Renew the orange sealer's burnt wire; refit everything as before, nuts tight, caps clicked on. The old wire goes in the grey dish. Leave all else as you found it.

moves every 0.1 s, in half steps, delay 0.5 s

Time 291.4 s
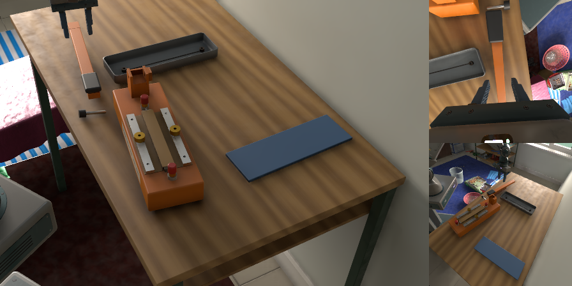C543 R422699562500600500405500468048e391602492

hold
R503504503
hold
hold
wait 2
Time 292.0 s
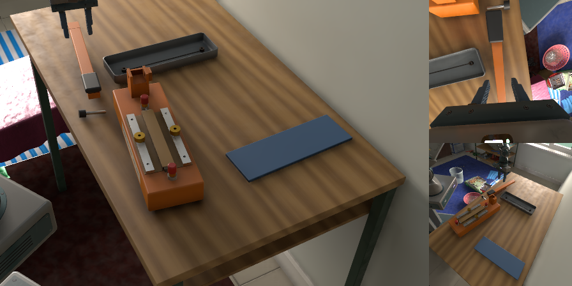C543 R422698562500600500405500468048e392602492

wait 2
R501512504
R503524503
R503544503
R504560505
R504572505
R505572503
R504562502
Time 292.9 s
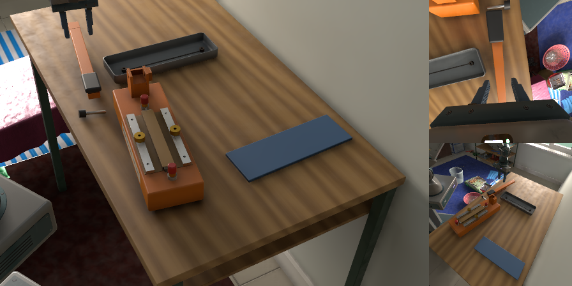C543 R422700562500600500405500468048e392602493

R501548502
R500534503
R500524503
R500514503
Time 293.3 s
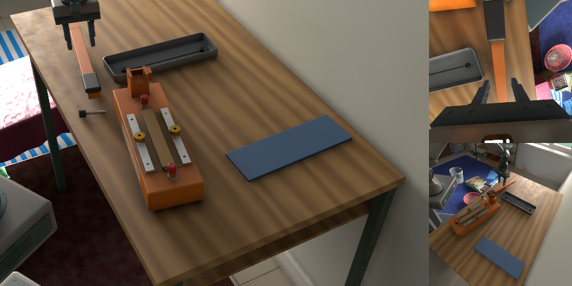C543 R423713562500600500405500468048e393607498

R501508502
hold
R501504502500500500460
R500502503500500500460
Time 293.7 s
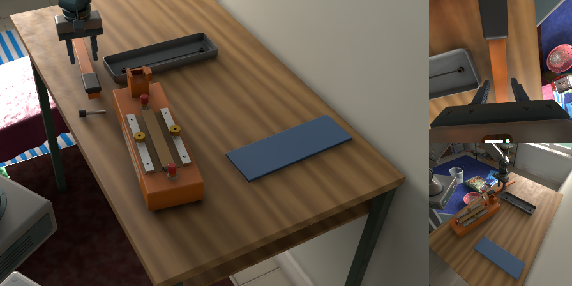C543 R423720562500600500405500468048e393611501

R500502503500500500460
R501502504500500500490
R503502503500500500490
R501502502500500500490
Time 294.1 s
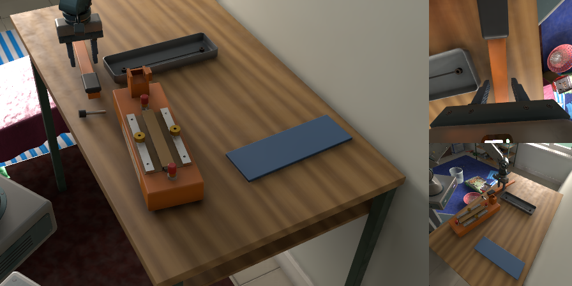C543 R423721562500600500405500468048e393611501

R501502502
hold
hold
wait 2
R500492503
